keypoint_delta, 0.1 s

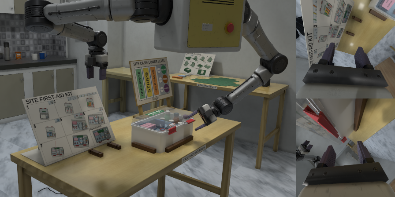R 242 460 1462, -86 46 -24, 52 76 -39, 61. L -233 240 1424, 0 100 0, 90 0 -45, 57. Base. Camera 588, 1 23 97, 100 -3 0

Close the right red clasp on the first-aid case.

R520501533499500500499500499 L500500500 B500500500
